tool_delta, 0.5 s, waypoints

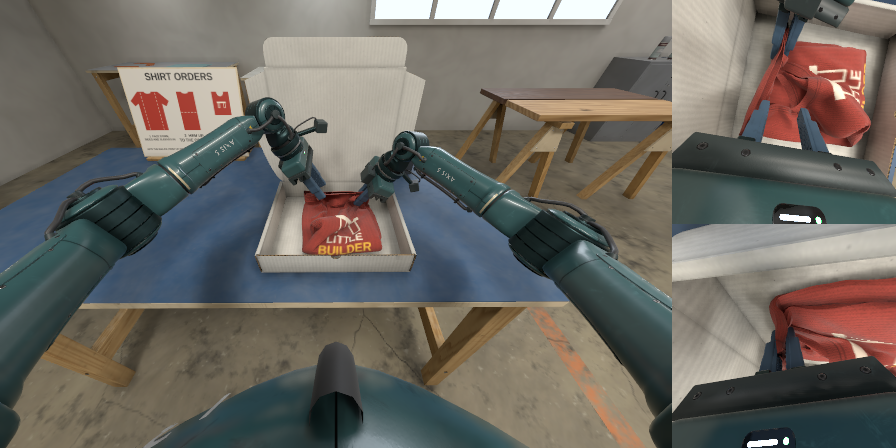R 64 380 525, -48 85 23, 1 26 -96, 7. L -41 321 495, 48 87 11, 1 12 -99, 40. Base. Head 0 42. Camera 424, 0 67 74, 100 0 0

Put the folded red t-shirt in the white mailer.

R500500500500500500498 L509525520487500494500 B500500500
